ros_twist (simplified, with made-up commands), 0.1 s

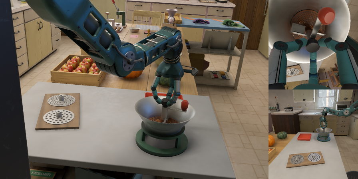R 589 -171 978, -19 2 -98, -97 12 19, 27, tips 0 -25 152, 18 10 152, -17 10 151. Base. Camera -359 -354 1430, 87 28 -40, 33 -94 5

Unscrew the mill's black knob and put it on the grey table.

twist: {linear: {x: 0.000, y: 0.000, z: 0.000}, angular: {x: 0.00, y: -0.01, z: 0.09}}
gripper: {position: 0.013}
thumb: {thumb_x: 0.000, thumb_y: 0.000, thumb_z: 0.000}
index: {index_x: 0.000, index_y: 0.000, index_z: 0.000}
middle: {middle_x: 0.000, middle_y: 0.000, middle_z: 0.000}
cmd_vel: {linear: {x: 0.000, y: 0.000}, angular: {z: 0.00}}
